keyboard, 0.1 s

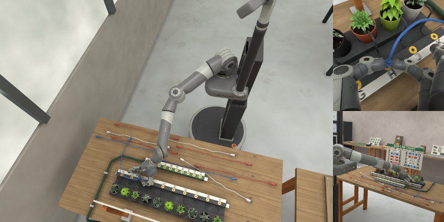R -318 1492 324, -57 68 -46, -63 0 78, 7, tips 0 -17 157, 30 95 176, 0 14 159, -30 95 176. Base. Camera 1547, -8 86 50, 100 9 0

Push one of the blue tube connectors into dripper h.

> f3 x7
